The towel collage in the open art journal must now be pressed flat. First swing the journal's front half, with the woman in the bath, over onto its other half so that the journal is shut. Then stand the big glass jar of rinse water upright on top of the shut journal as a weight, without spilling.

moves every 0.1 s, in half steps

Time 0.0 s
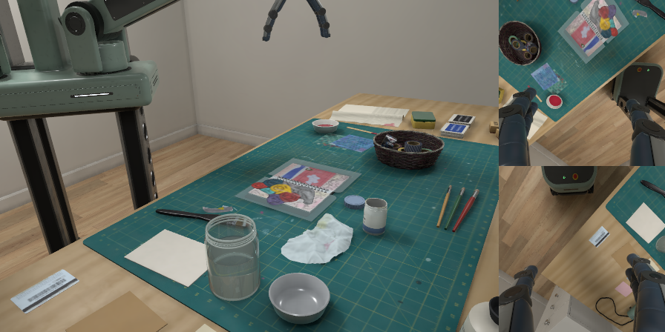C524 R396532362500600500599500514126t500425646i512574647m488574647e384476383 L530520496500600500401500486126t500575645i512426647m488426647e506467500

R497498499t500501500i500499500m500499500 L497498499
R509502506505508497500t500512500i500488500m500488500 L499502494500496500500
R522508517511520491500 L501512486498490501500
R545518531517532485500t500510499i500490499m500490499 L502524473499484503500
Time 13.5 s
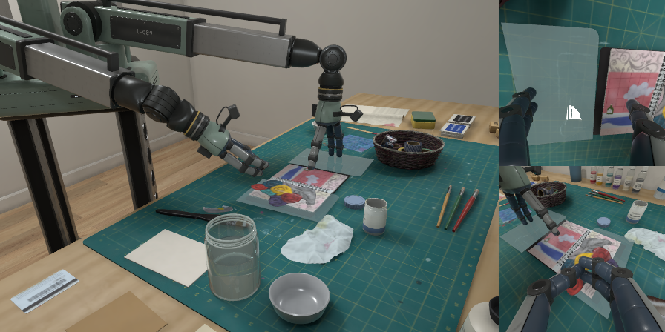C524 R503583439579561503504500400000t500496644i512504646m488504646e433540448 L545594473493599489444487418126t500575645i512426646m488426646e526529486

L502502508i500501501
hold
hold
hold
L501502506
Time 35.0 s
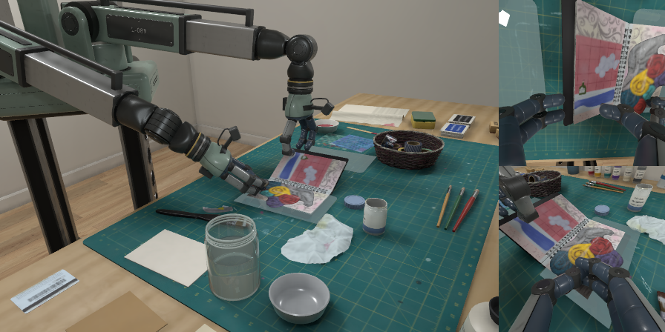C524 R503594436579561503504500400000t500503641i512499644m488497641e434549445 L527586464496600493444492418044t500531629i512470630m488470631e506522477

Lm500503499
hold
L496498493
Li500503500
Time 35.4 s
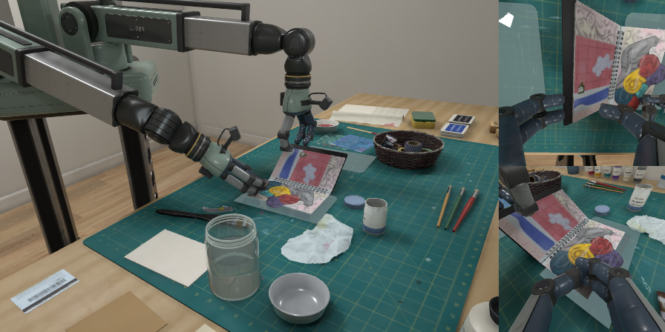C524 R503594436579561503504500400000t500503641i512499644m488497641e434549445 L526583463496600494444493418044t500531629i512470630m488470631e505520476

hold
hold
hold
hold
hold
hold
hold
hold
hold
hold
hold
hold
hold
hold
hold
hold
Lm500504499
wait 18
L485488479510500494500
L475476464519500486500i500503500
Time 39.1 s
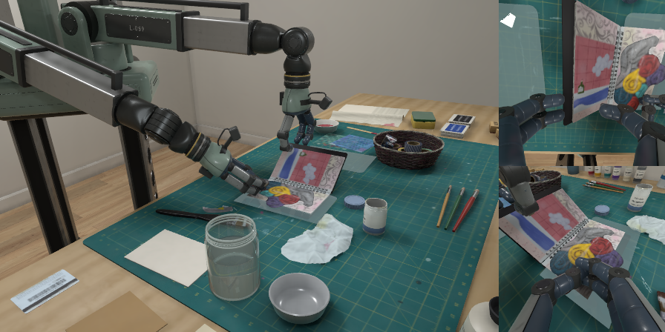C524 R503594436579561503504500400000t500503641i512499644m488497642e434549445 L525582462498600497444497417045t500531629i512470630m488470631e504519475

L468468452528502480500
L464472449531502478500
L464480449536500478500
L465486451537500477500i500506500m500506499
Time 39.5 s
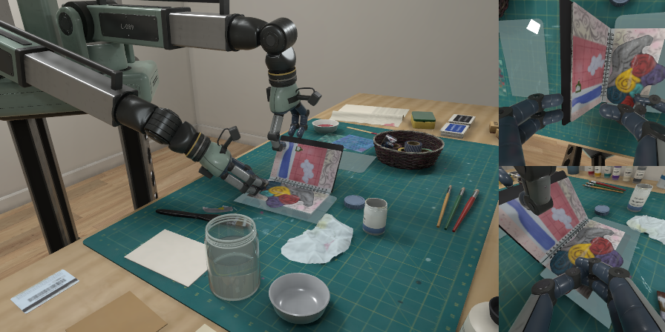C524 R503594436579561503504500400000t500503641i512499644m488497642e434549445 L521577456511598516444519419046t500531629i512468630m488468630e494515461

L468492452539500476500m500507499
L469498453538500474500
L471502457540500473500
R499506503 L474506462538500474500i500506501m500507500
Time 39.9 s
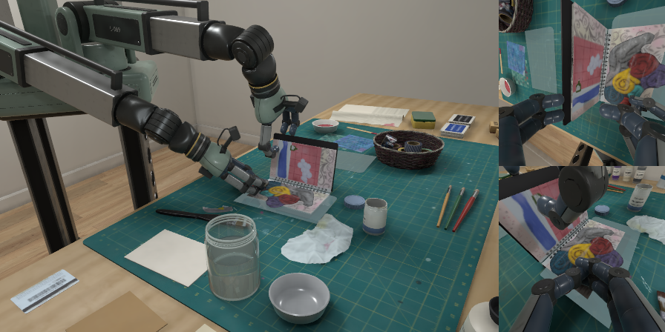C524 R503594436579561503504500400000t500503641i512499644m488497642e434549445 L517575450526589537449545427044t500531629i512470630m488470630e484517445

R498484501 L479508470533500477500i500506501
R493458493 L485510479526500482500
R468438468m500484491 L489510486521500485500
R436432441 L491512489520500487500
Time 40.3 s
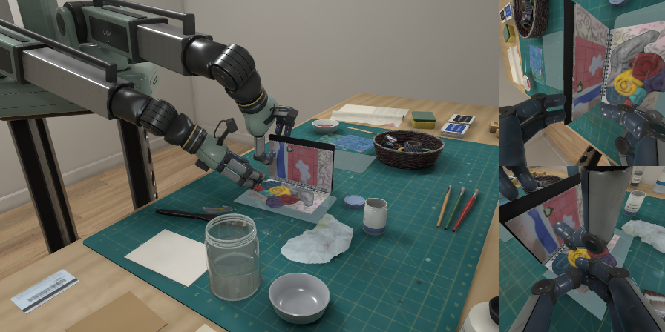C524 R501588434579561503504500400000t500503641i512499644m488496642e432545444 L515575447535579551456562435043t500531629i512471631m488471631e476523435

R409446424 L493512493520500487500i500504500
R395458417m500485491 L495514491522500486500
R390468417t500508493i500494495m500497497 L497514495523500484500m500504499
R389472415t500482502i500518502m500520503 L496514493525500483500i500503500
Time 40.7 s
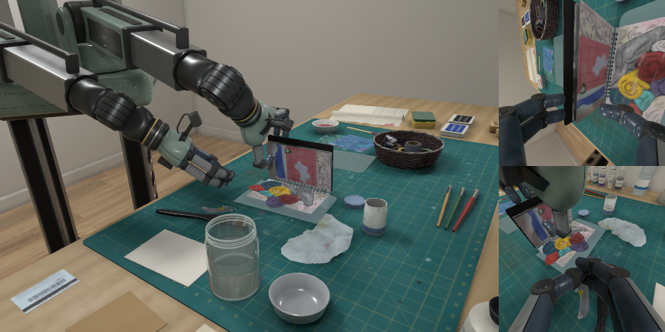C524 R484581421579561503504500400000t500501641i512500643m488498643e418538434 L514575446542568560462574444043t500531629i512471631m488471631e473528429

R388474416t500466504i500535504m500531505 L494514494528500480500
R388474416m500536505 L493514493530500479500m500504499
R389474418t500473503i500524502 L491514489530500479500
R389474418 L489514486526500482500
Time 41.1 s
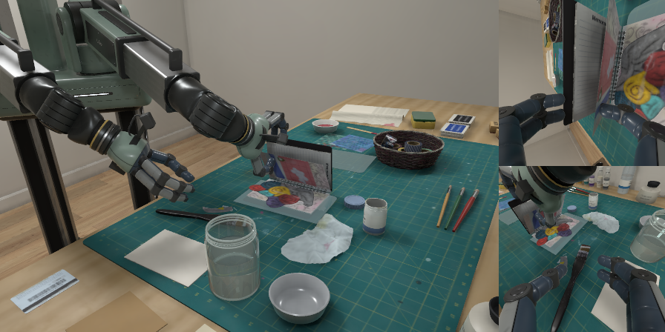C524 R465577407579561503504500400048t500467645i512533647m488532647e402534423 L513576445549551570471586457044t500531629i512470631m488470631e469537422

R389474418i500504500 L486510481522500486500
R388474416t500498500 L485506479515500491500i500503499
R388474416i500499499m500500499 L487498482510500494500
R390476420 L490490487i500503499
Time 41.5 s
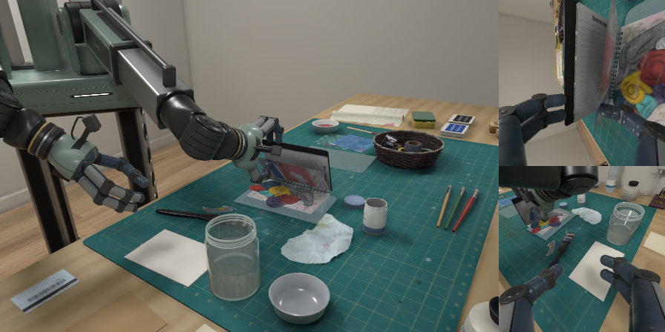C524 R447572393579561503504500400053t500464645i512534647m488535647e386531413 L511577442552542575476591466042t500531629i512472630m488473630e466544417

R403478430 L492488491
R422482445 L492494491495500503500i500498500m500499500
R450486465 L490508487485500509500m500497500
L488524484474500518500m500496500
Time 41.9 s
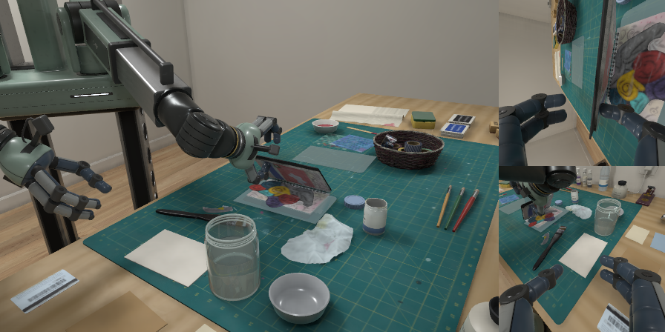C524 R435570385579561503504500400053t500464645i512534646m488534646e374528404 L510577440551546573474589462042t500531629i512471630m488472630e466542416

L488536484467500523500
L490546483462500526500
L489548486462500526500
L491546489462500526500
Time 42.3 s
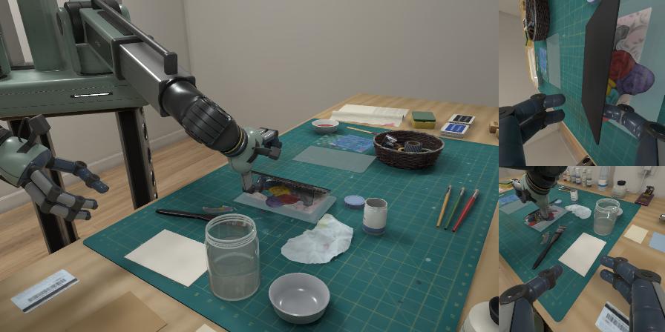C524 R434570384579561503504500400053t500464645i512534646m488534646e374528404 L508585437542567561462574445044t500531629i512471630m488470630e467538419

L492540491465500524500t500499500
L491536489467500523500
L488530484469498522500
L484524477469500522500
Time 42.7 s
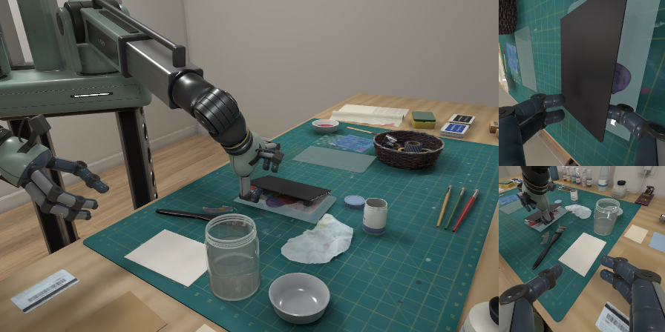C524 R434570384579561503504500400053t500464645i512534646m488534646e374528404 L506592435532582548453558433043t500531629i512471630m488470630e471536424

L480518472469500519500
L479514470473500517500
L484508477481500512500
hold
